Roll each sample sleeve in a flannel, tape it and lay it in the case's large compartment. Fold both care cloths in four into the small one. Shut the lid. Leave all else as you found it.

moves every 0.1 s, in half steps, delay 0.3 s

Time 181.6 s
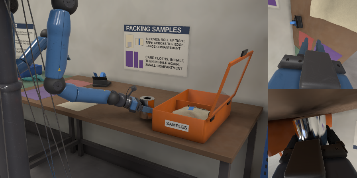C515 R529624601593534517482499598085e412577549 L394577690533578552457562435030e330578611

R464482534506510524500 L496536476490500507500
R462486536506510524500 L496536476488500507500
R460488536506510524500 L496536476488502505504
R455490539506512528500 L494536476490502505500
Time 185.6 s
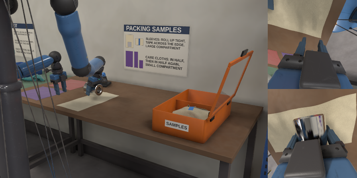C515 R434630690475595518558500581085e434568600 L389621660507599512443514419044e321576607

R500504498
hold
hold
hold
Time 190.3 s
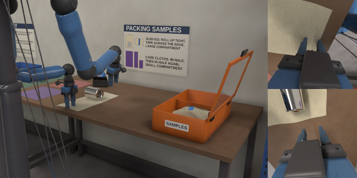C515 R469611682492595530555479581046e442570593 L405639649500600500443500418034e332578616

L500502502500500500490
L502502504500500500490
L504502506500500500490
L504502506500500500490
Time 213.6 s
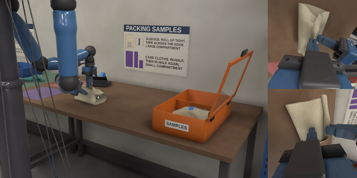C515 R425626677549557566534418546000e426578565 L429616682494600493442490419002e364571649

L515470517508500495500
L513470519510500493500
L511470517510500493500
R500500500 L507474510510500493500
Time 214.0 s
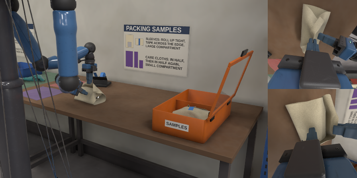C515 R425626677549557566534418546000e426578565 L430610684496600495442494419002e365571650

L504476506510500493500
L500476500508500493500
L498478496506500494500
L498486496504500498500
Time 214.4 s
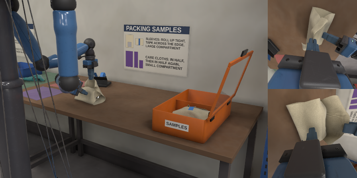C515 R425626677549557566534418546000e426578565 L433604688502600504442504419002e365571650

hold
hold
hold
hold
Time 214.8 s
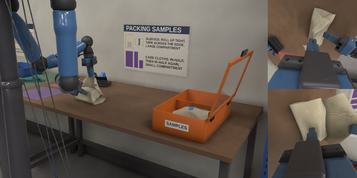C515 R425626677548557566534418546000e426578565 L433600688506599509442511419002e364572648

hold
hold
hold
hold
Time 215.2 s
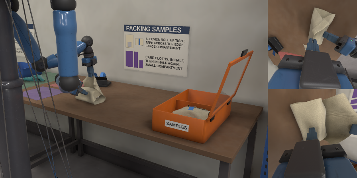C515 R425626677548557566534418546000e426578565 L433600688506599509442510419002e364571648

hold
hold
hold
hold
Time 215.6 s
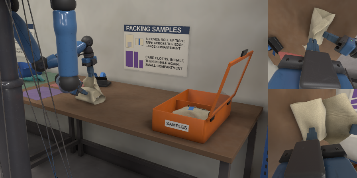C515 R425626677548557566534418546000e426578565 L433600688506599509442510419002e364571648

hold
hold
hold
hold
hold
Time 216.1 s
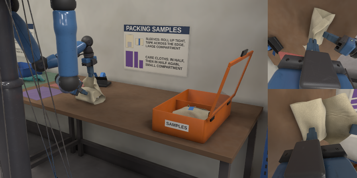C515 R425626677548557566534418546000e426578565 L433600688506599509442510419002e364571648

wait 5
L502488502504500496500
L504478502506500494500
L504474502506500494500
L502476502506500496500
L502484502506500498500
hold
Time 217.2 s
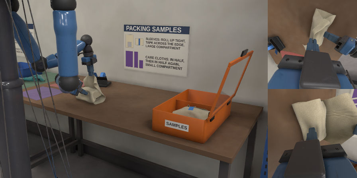C515 R425626677548557566534418546000e426578565 L433598688508599512442514420002e363572648

L500498500
hold
hold
hold
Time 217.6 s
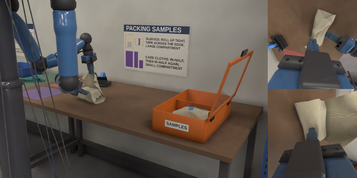C515 R425626677548557566534418546000e426578565 L434595688510598515442518420002e363572647

hold
hold
hold
hold
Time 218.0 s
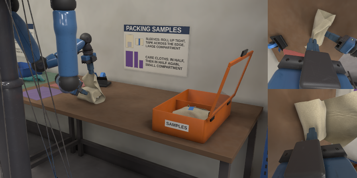C515 R425626677548557566534418546000e426578565 L433595688510598515442518420002e363572647

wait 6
R505494508498500500500 L509504511498500500500
R511488515496500502500 L517510523
R515486519496500504500 L518512527498500502500
R515488521496500504500 L520512527
R515488521 L520514527498500500500
R515488519498500502500 L518512527498500500500
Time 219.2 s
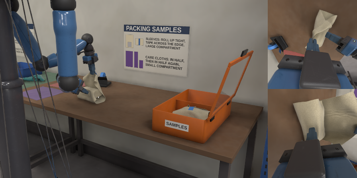C515 R427625679548559565535419548000e425578566 L436597691509599514442516420002e365571649

R515490519 L516512525
R515490521 L517512523500500502500
R515490521 L519514523498500502500
R515492519 L518514525
